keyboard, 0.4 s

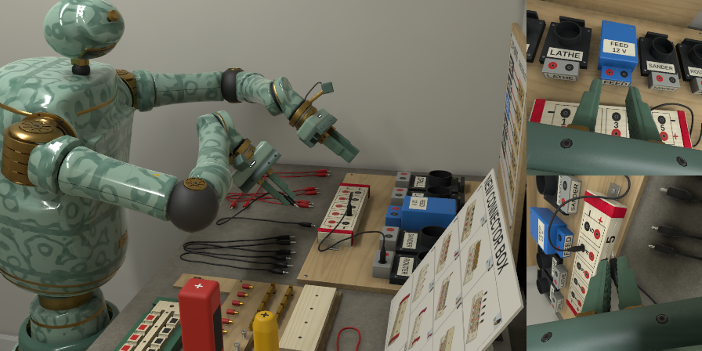R 34 532 1307, 70 70 -10, -69 64 -33, 9. L 181 467 1397, 75 58 -31, -38 0 -92, 28. Base. Camera 625, -1 34 94, 100 3 0

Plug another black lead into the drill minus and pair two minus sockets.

R> a17 r9 s19 i22 e16 j2 x9 L> a38 f31 s10 q4
